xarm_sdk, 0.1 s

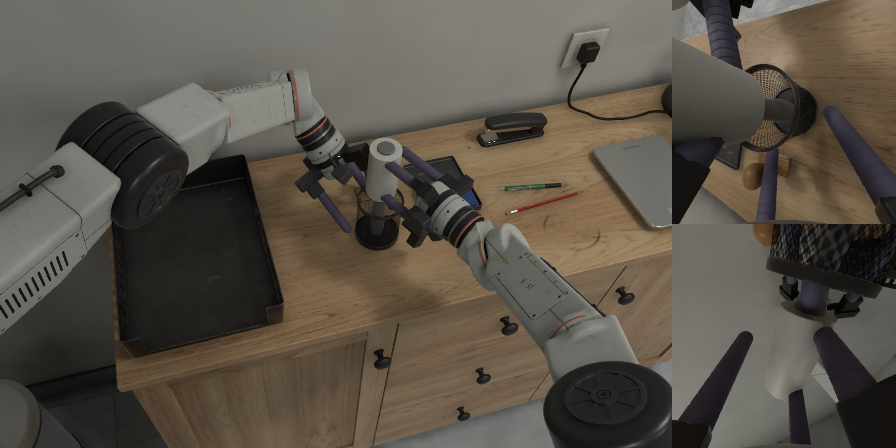R 810 50 171, 34 94 1, -47 17 -87, 73. L 797 66 63, 0 -65 -76, -87 38 -32, 92. Camera 169 -197 884, 54 29 -79, 48 -87 2
right.set_servo_cartesian([809.8, 50.0, 171.1, -89.5, 29.9, -19.5])
right.set_gripper_position(535)
left.set_servo_cartesian([797.4, 66.3, 62.6, -157.0, -34.1, -127.3])
left.set_gripper_position(671)

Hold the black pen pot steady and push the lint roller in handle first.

right.set_servo_cartesian([809.7, 49.9, 170.7, -89.6, 30.0, -19.5])
right.set_gripper_position(498)
left.set_servo_cartesian([796.0, 65.6, 62.1, -157.0, -34.1, -127.2])
left.set_gripper_position(659)
